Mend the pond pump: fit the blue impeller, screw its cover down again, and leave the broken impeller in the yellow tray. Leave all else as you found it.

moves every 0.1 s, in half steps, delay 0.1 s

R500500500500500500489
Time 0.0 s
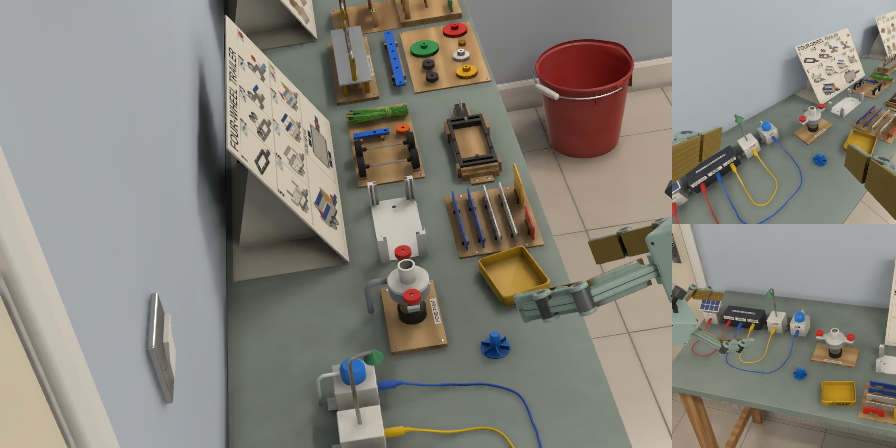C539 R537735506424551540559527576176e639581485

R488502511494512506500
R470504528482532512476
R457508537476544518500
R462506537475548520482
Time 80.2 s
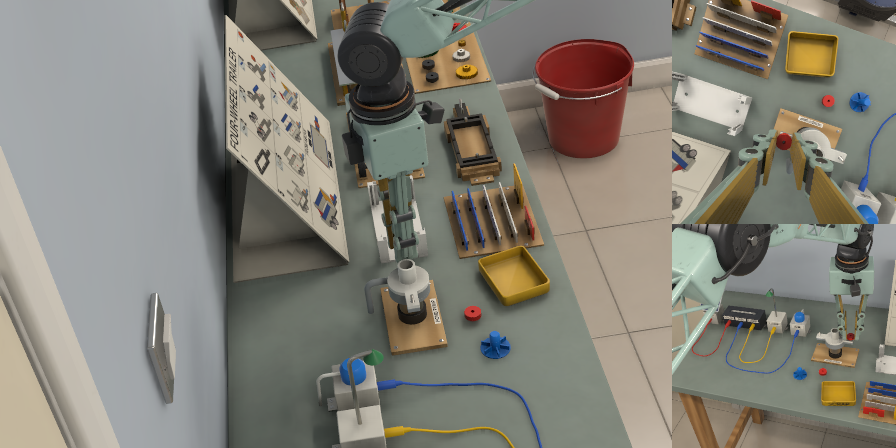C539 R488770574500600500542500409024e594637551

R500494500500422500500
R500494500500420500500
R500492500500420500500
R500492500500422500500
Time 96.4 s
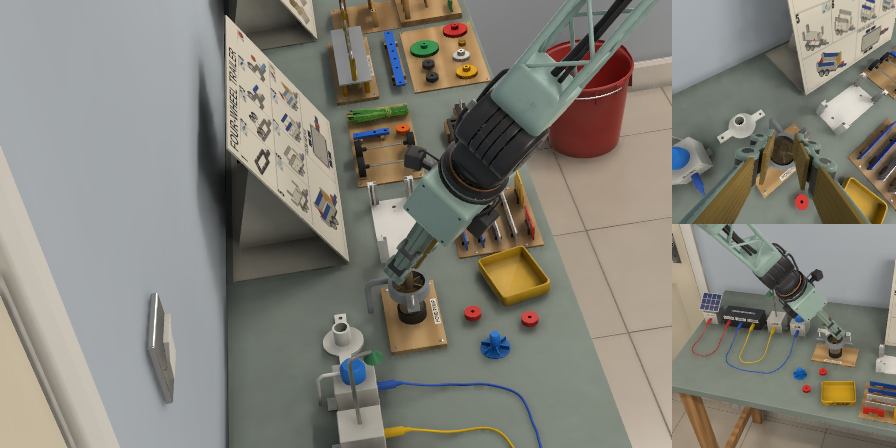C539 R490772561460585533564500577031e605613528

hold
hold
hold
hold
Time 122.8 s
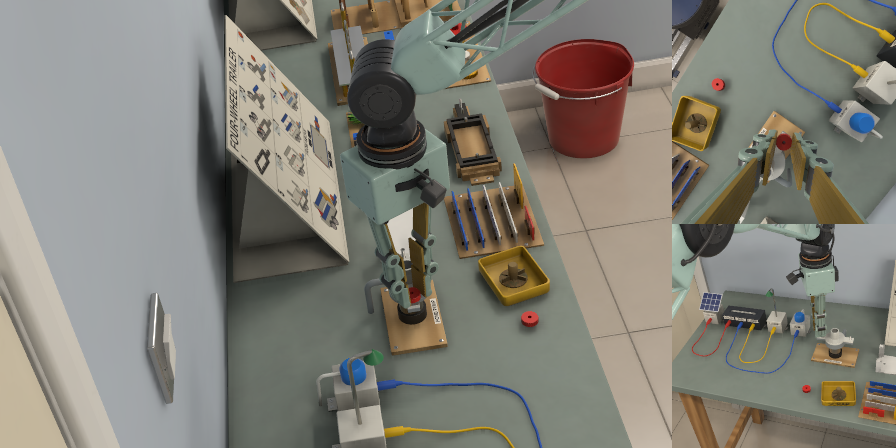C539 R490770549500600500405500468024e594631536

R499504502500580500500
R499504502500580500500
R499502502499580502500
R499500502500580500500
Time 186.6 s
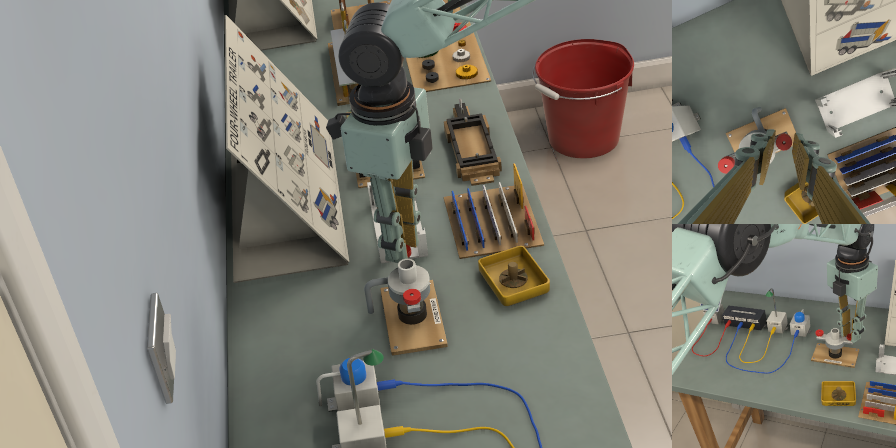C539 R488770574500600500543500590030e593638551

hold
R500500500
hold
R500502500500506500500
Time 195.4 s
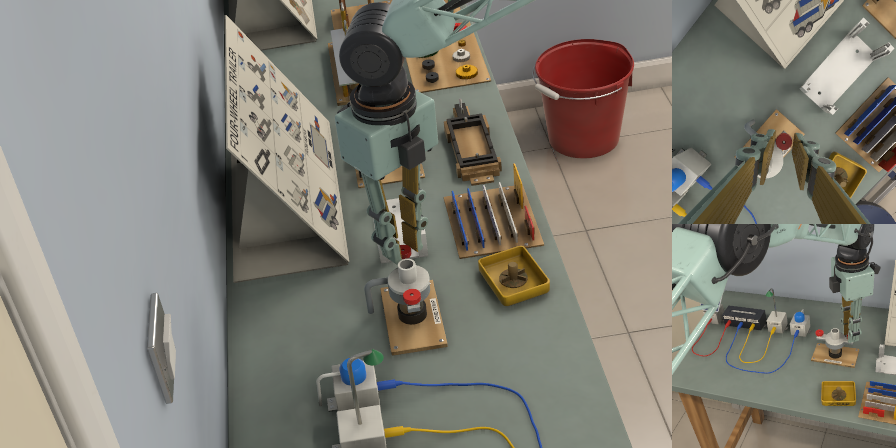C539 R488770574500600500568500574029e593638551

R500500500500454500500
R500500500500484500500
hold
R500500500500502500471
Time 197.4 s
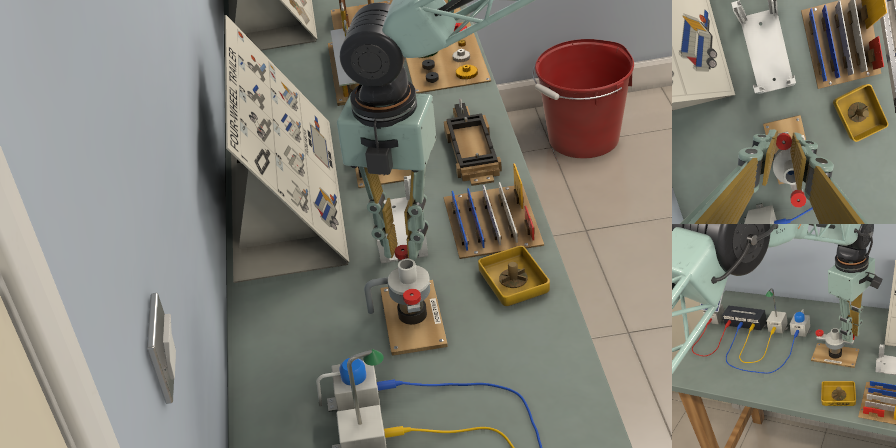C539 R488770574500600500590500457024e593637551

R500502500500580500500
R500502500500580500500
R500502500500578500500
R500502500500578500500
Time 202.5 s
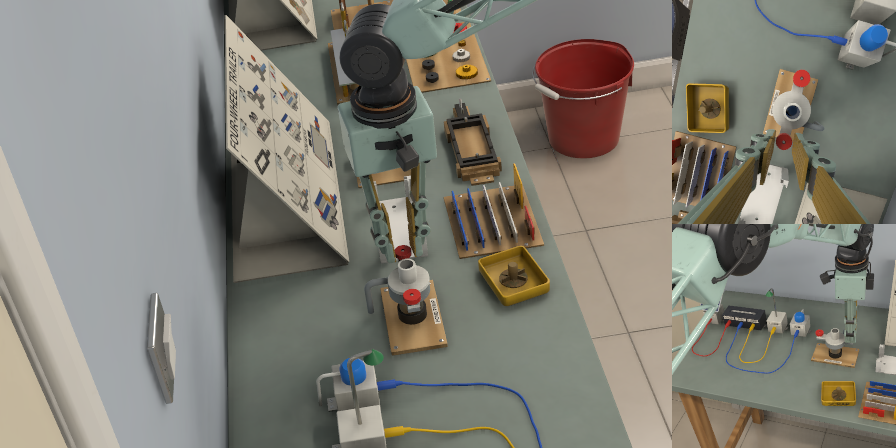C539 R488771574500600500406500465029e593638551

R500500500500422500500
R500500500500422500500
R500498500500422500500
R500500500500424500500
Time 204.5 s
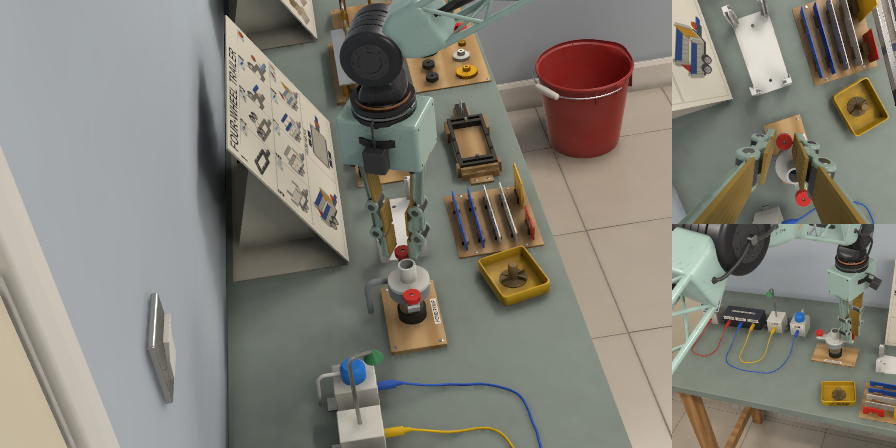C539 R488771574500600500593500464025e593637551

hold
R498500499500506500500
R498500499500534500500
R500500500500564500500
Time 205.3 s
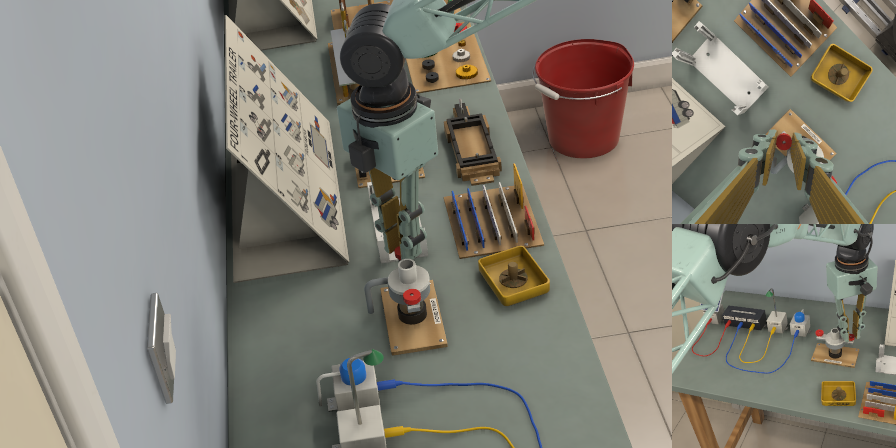C539 R488771574500600500546500411024e593638551

R499500502500576500500
R499500502500578500500
R497500501499578502500
R498500499499578502500
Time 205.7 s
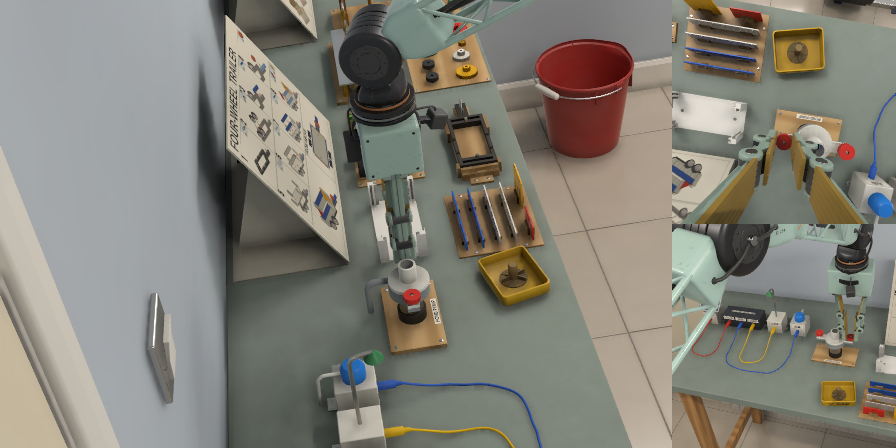C539 R488771574500600500489500401024e593638551

R497500501500580500500
R499500502500580500500
R499500502499578502500
R500500500501578503500
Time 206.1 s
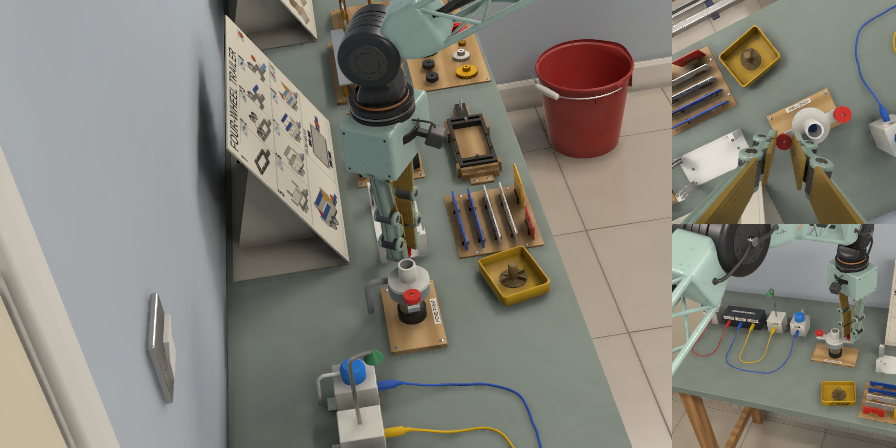C539 R488771574500600500434500425025e593638551

R500500500500580500500
R500500500501580498500
R500500500500580500500
R500500500499580502500
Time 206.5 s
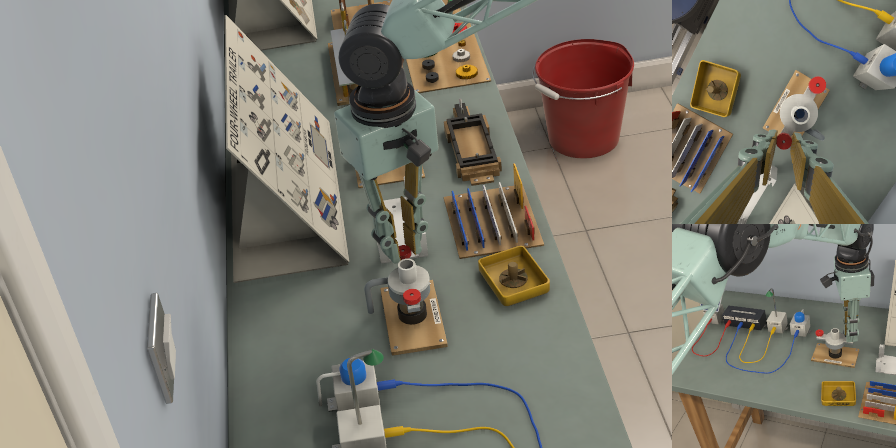C539 R488771574500600500403500476024e593638551

R500500500499580502500
R500500500500580500500
R500500500501580498500
R500500500500578500500
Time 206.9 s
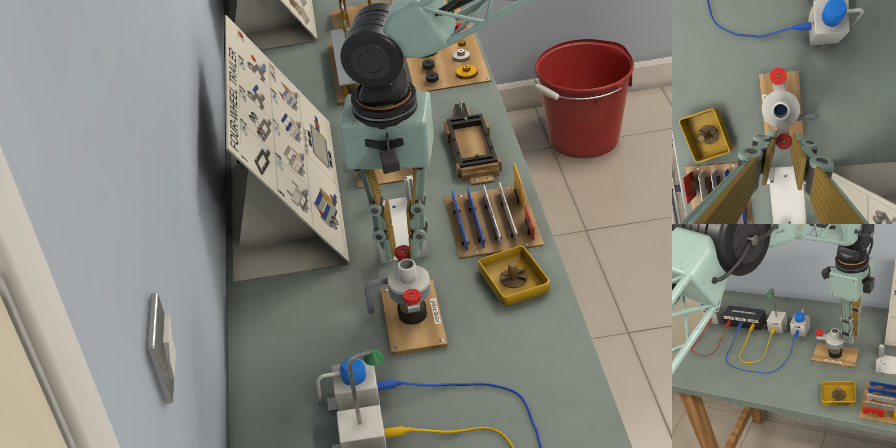C539 R488771574501600500406500535025e593638551

R500500500499580502500
R500500500499580502500
R498500499500580500500
R498500499501578498500
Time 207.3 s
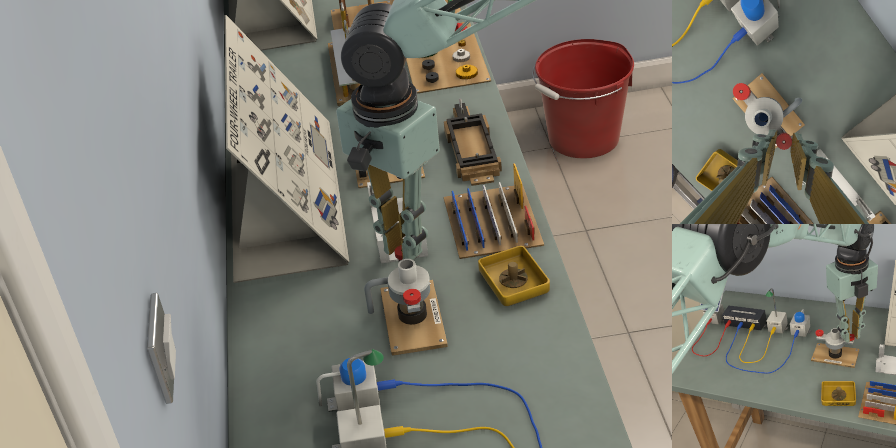C539 R488771574500600500437500578025e593638551

R500500500500580500500
R502502501500580500500
R502500501502564501500
R500500500500534500500
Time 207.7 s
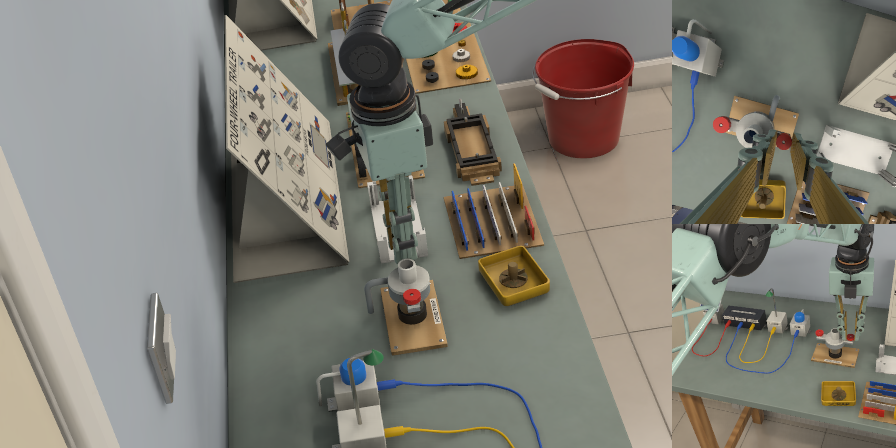C539 R488771574500600500491500600025e593637551

hold
hold
R499500502500502500510
R499500502500502500508
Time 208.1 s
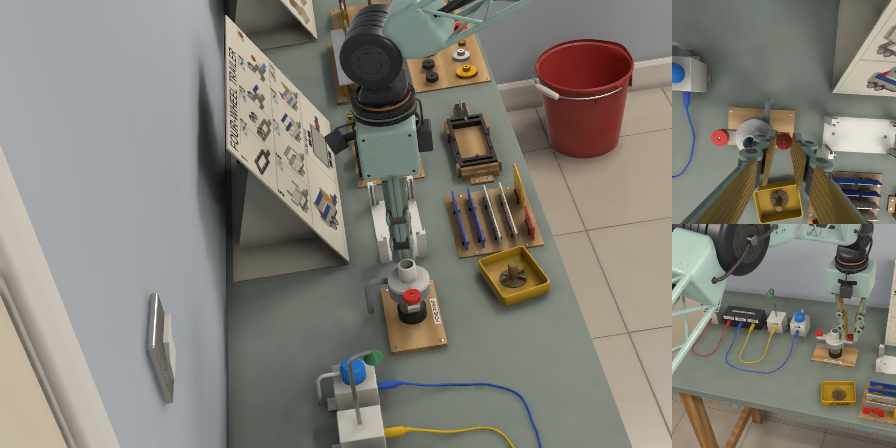C539 R488771574500600500499500600024e593638551

hold
hold
R501500498
R501484498
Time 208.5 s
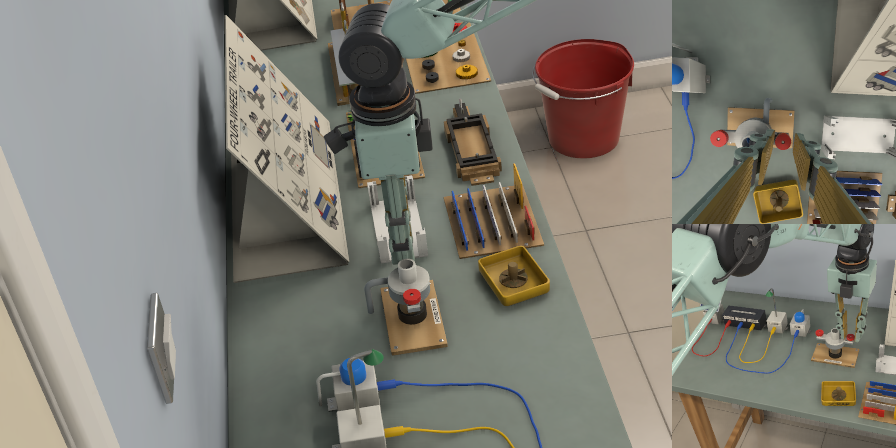C539 R488771574500600500500500600032e593638551

R503466499
R511444498
R519432496500500500525
R532424492
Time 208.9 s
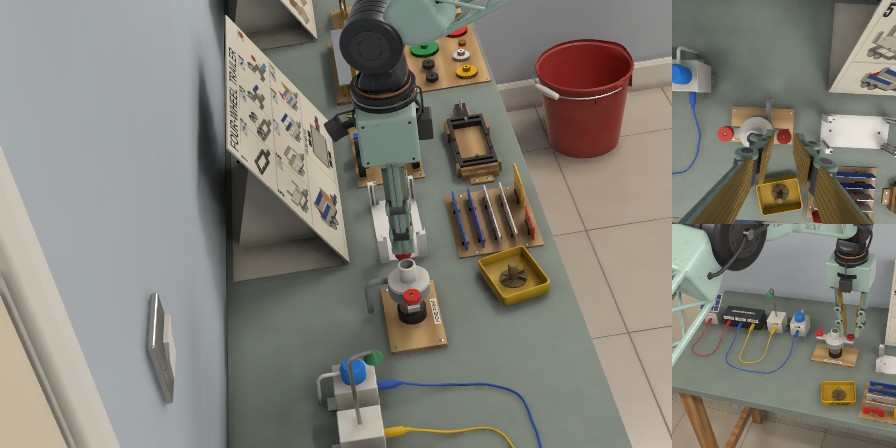C539 R490762574500600500500500600032e597629550

R544426491498498499540
R558436488499498497540
R568448487499500497532
R565468485
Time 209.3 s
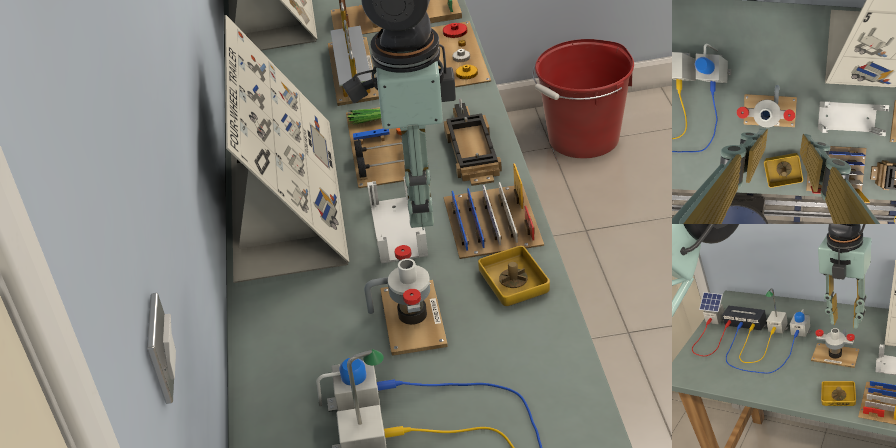C539 R502745571498600500500499600077e608611547

R555484488
R533496493
hold
hold
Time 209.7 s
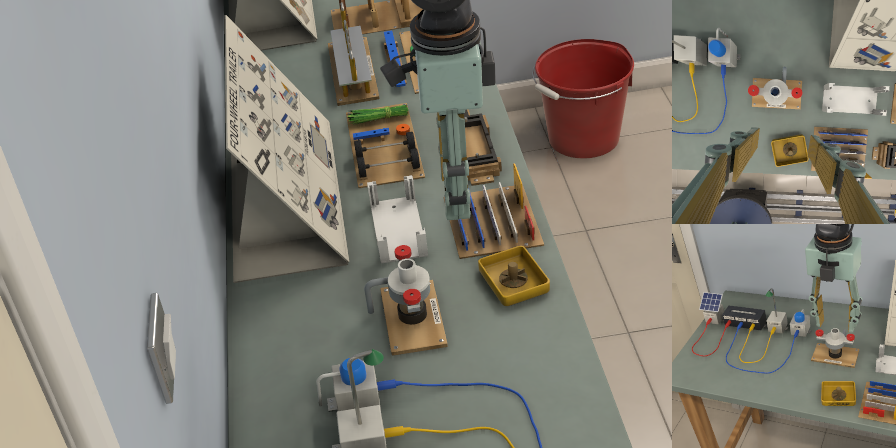C539 R510743569498600500500500600080e614604546

hold
hold
hold
hold
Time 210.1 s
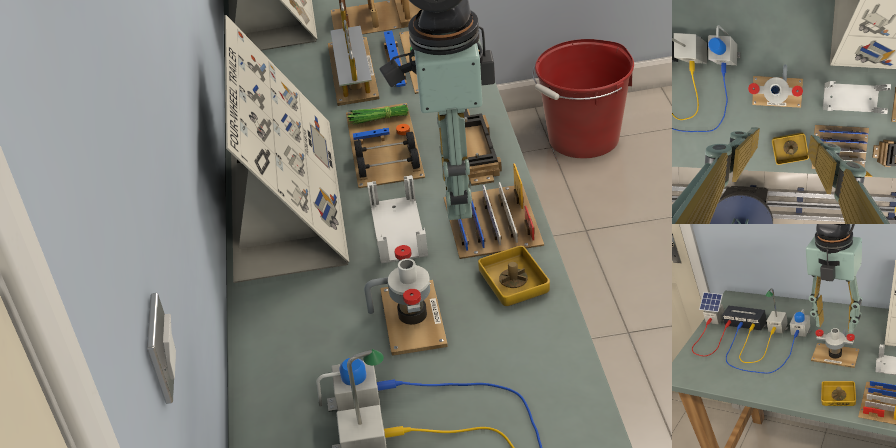C539 R510743569500600500500500600080e613605547

hold
hold
hold
hold
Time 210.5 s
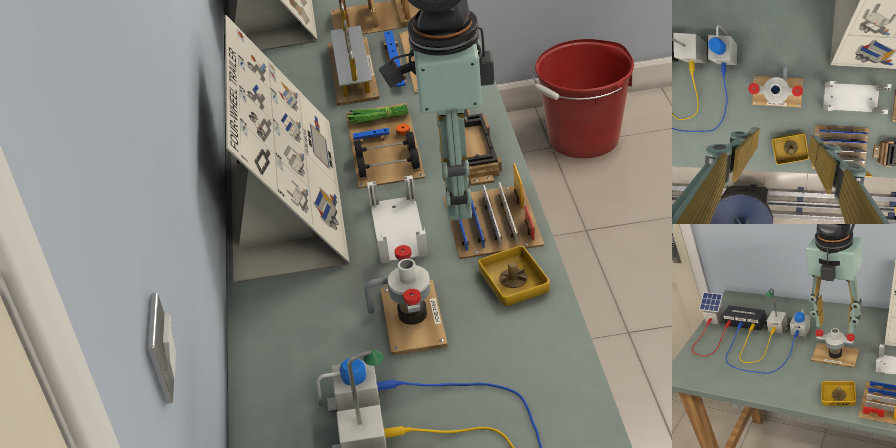C539 R510743569500600500500500600080e613605547

hold
hold
hold
hold
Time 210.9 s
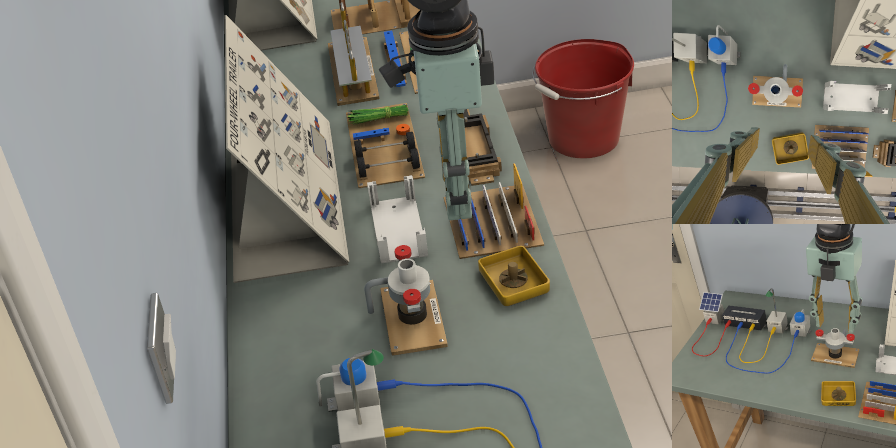C539 R510743569500600500500500600080e613605547

done
